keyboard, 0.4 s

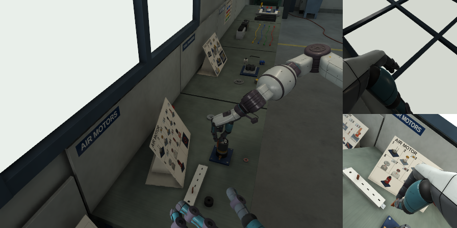R 212 800 920, -10 99 0, -99 -10 11, 0, tips 21 48 153, 25 67 155, 9 55 79. L 64 404 280, -51 -17 84, 75 39 53, 119, tips 21 14 152, 30 -130 154, 6 -130 154. Base. Camera 1003, -1 58 82, 100 2 0

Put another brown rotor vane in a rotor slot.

R> d47 f8 w57 q9
